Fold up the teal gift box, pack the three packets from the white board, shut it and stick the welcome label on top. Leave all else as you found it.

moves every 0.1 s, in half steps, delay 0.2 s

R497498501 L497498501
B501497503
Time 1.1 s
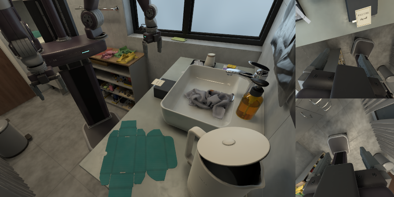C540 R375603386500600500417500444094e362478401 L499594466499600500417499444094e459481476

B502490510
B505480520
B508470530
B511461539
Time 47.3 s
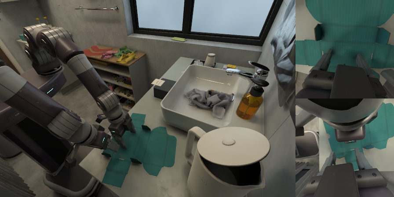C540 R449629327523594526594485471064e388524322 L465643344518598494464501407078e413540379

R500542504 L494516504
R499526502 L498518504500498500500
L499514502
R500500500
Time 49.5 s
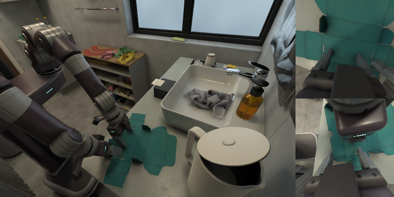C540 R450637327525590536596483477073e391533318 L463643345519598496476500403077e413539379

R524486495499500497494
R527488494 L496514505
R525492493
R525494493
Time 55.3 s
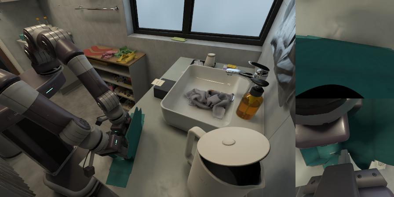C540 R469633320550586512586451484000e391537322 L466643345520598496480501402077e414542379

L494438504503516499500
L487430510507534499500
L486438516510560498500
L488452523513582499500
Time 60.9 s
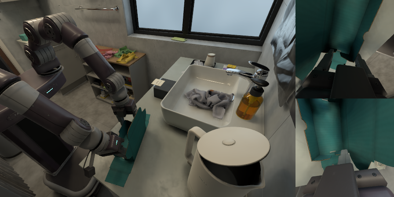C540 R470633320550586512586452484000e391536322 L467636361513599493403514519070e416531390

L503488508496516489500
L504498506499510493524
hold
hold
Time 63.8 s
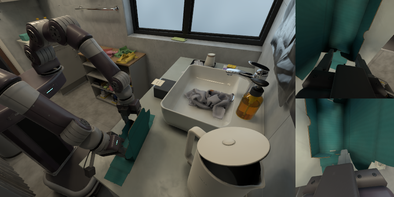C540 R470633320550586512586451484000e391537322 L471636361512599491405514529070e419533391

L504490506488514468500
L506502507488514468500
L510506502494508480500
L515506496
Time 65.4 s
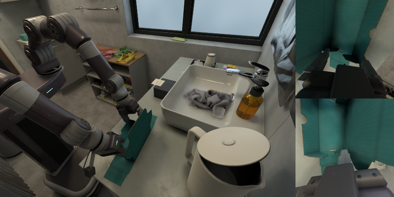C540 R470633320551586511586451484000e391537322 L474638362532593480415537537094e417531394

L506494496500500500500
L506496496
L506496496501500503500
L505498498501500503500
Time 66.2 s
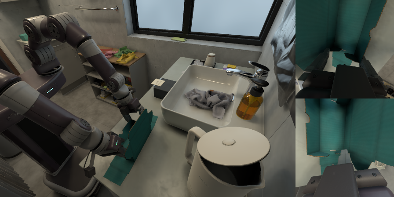C540 R470633320550586512586451484000e391537322 L477636361532592479416538539094e417531394

L498500499
hold
hold
hold
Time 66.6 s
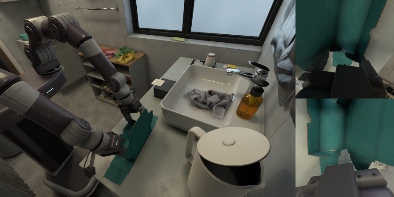C540 R470633320550586512586451484000e391537322 L477636361531593480416537539094e418531394

L500502500500500504500
L500504500503500508500
L500504500505500509500
L501504498505500509500
L500504500504500511500
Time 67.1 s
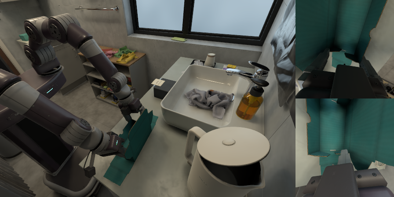C540 R470633320551586512586451484000e391537322 L477637361528594481415534540094e418532394

L500506500505500509500
L499506502504498506500
hold
hold
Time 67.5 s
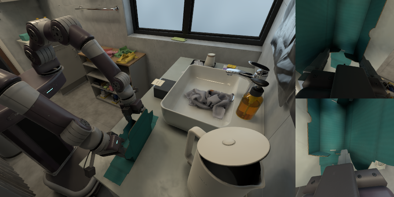C540 R470633320551585512586451484000e391537322 L477637361523596484413527541094e419534393

L501508498502500505500
L503506497505500509495
L505506498506500511500
L503506499506500511493
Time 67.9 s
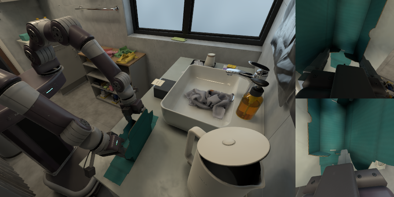C540 R470633320551585511586451484000e391537322 L478637361521597485412526540094e420535393

L503506499504500511500
L503506499504500511494
L505506498504500511500
L503506497505500509495
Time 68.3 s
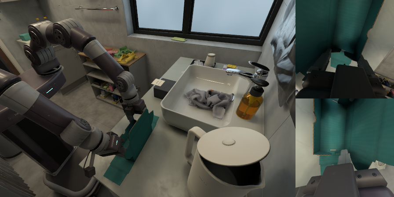C540 R470633320551585512586451484000e391537322 L479636360516598487411520541078e421537392

hold
hold
hold
R497496501
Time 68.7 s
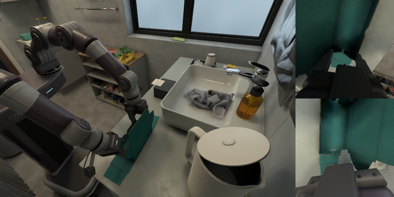C540 R470633320551586512586451484000e391537322 L480635360513599489410516542073e422539392

R493478501503504503500
R476466494505520504500
R452470485510538507500 L497510501
R445482476515562511500
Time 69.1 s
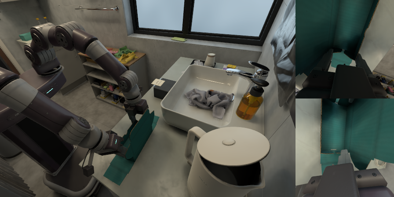C540 R469631320550586511586453481000e390535322 L480635360513599489410516542073e422538392

R452496470520580515500
R467504470518576514500
R478508475515564511500
R480508476513556510500
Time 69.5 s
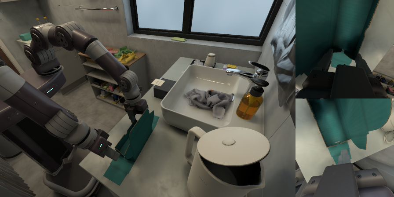C540 R459628314545589499571464440000e388524323 L480635360513599489410516542073e422539392

R482510470515564511500
R487514459518580514500
R493516451520590515500
R498518451520594515500
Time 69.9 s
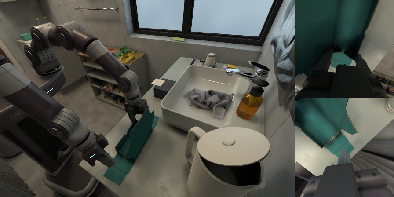C540 R455630308534594490533479408000e393522322 L480635360513599489410516542073e422538392

R499520454520594513500
R499520454522594514500
R498514464517574512500
R499508482508538506500
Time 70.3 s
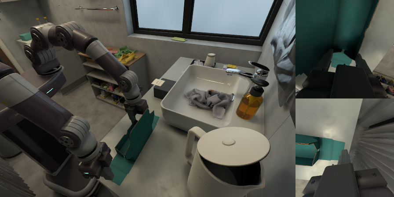C540 R455634298515598489469494405000e397530317 L480635360513599489410516542073e422538392

hold
hold
hold
hold
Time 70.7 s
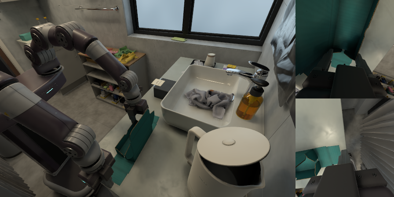C540 R455635295511599490454496412000e398533315 L480635360513599489410516542073e422538392

R507524494500500500500
R513546490
R510546491
R505530498
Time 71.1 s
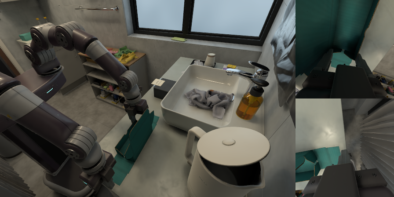C540 R456638295510599490454496412000e398535315 L480635360513599489410516542073e422538392

R501520503
R501514507
R507512514
R510510522
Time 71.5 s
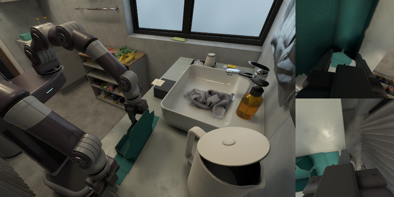C540 R457644294511599490454496412000e400542314 L480635360513599489410516542073e422539392

R510506522
R507502518
R505492513505500498500
R504484511509500495500
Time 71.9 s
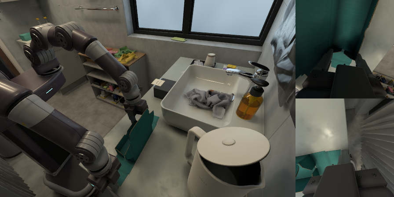C540 R458644296510599489454495411000e401542315 L480635359513599489410516542073e422539392

R506474511513500490500
R506472516517498490500
R508474521523496488500
R512480527524496486500
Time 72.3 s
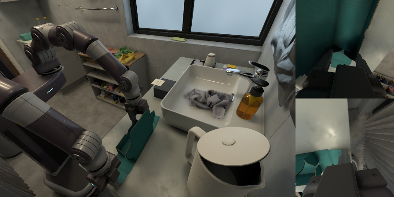C540 R459640298514599497454504411000e399538314 L480635360513599489410516541074e422539392

R516488533523498488500
R516500533520498489500
R512508527514498493500
hold
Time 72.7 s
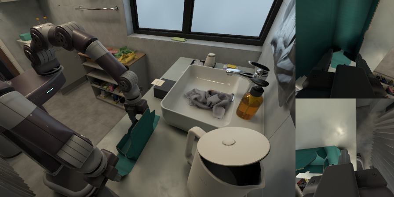C540 R462637302522597512457521412000e398537312 L480635360513599490410516541073e422539392

hold
hold
hold
hold
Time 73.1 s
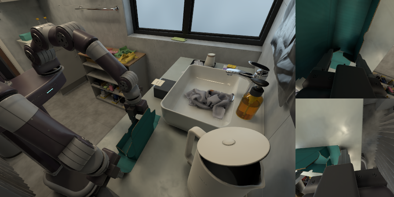C540 R462637304523596515458524412000e398537312 L480636360513599489410516542073e422539392

R497498503
hold
hold
hold
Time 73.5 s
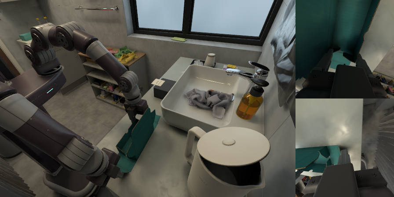C540 R462637304524596515458524412000e398537312 L480636360513599489410516542073e422539392

L495510502501500507500
L495512502503500508500
L497512501503500508500
L497512501502500505496
L497514501
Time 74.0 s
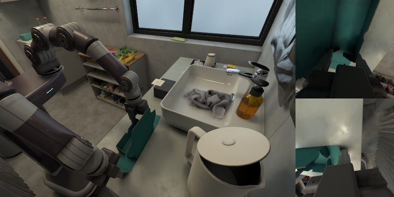C540 R462637304524596515458524412000e398537312 L480635359511599490410514542073e423539392

hold
L495514502502500505500
hold
hold
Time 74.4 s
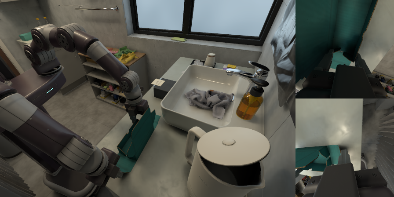C540 R462637304524596515458524412000e398537312 L480635359511599490410514542069e423540391

R509518510501500492500
R517530521502500486500
R516522524499500482500
R510502522495500482500
R507494523493498482500
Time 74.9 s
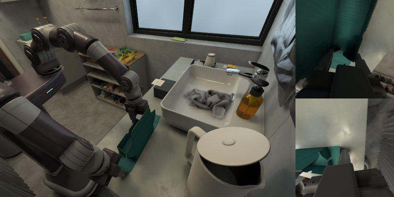C540 R464640306531594515460528413000e398538312 L480635359511599490410514542069e423540391

R509486528494498478500
R511476529498496475500
R511470525502494477500
R512472518507494479500
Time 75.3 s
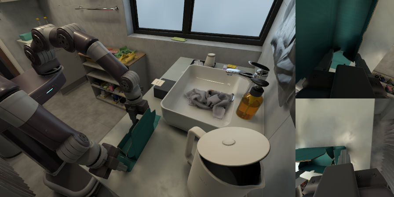C540 R465638311544589512465530411000e396533316 L481635359511599490410514542069e423540391

R513476515511494485515
R512482516508494491500
R513486519503498497525
R512492523499500502500
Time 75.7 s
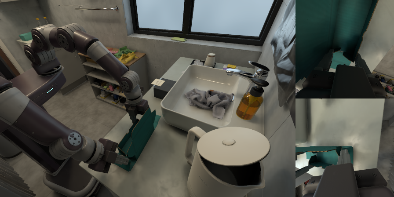C540 R468633314553583519472538412015e393533316 L480635359511599490410514542069e423540391

R513496521494502504505
R510502522490504507500
R509502519489506506500
R505500513
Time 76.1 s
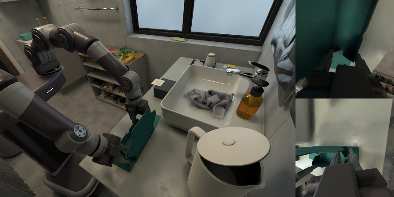C540 R470632318551584516471535411030e394532318 L480635359511599490410514542069e423540391

hold
hold
R500500500
hold
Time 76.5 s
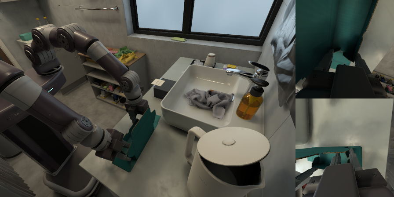C540 R471632320550586511468531410030e396531322 L480635359511599490410514542069e423540391

hold
R502500501
hold
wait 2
R503498503496508505500
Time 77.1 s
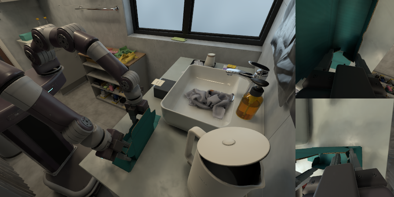C540 R471632320550586512468531410030e396531322 L480635359511599490410514542069e423540391

R503498508490516509500
R503496512487518510500
R502498514487516510500
R502514510482512512500
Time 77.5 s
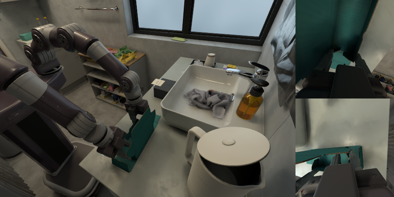C540 R472632322546588503459524412030e398529326 L480635359511599490410514542069e423540391

R502532501475506513503
R501526494476502509500
R497510492484502506506
R495498491487502505500
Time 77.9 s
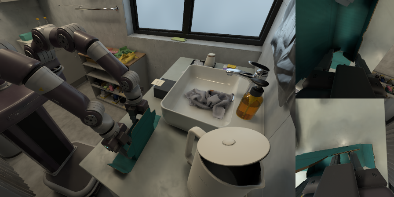C540 R472636323539591488454508412033e401533332 L480635359511599490410514542069e423540391

R496492489489500506514
R495490487491500505500
R493492486497500503517
R492498488
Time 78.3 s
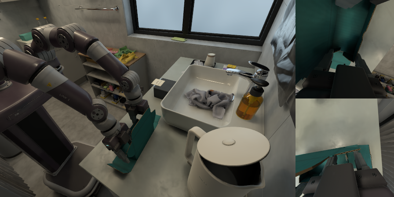C540 R471635321536591481453500411053e401533333 L480635359511599490410514542069e423540391

R493500490500500500512
R495504491
R497502492500500500508
R497486497
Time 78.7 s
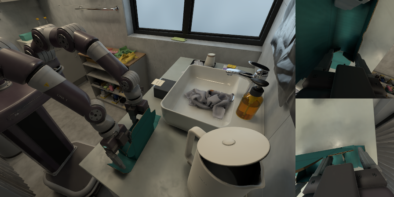C540 R470635319536591481453499412082e400533332 L480635359511599490410514542069e423540391

R499466502
R500470504
hold
R500498500
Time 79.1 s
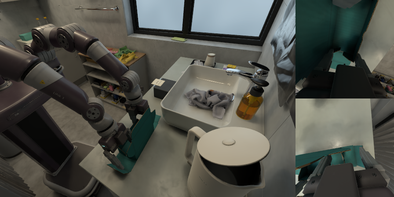C540 R470631319536591481453499412090e400530332 L480635359511599490410514542069e423540391

hold
hold
hold
R489500484500502500500
R482504470500502500504
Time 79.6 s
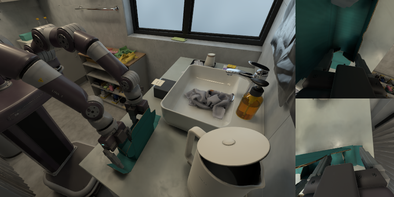C540 R470630319536591481453499411090e399529332 L480635359511599490410514542069e423540391

R483522473
R490542487
R499554497
R501552503
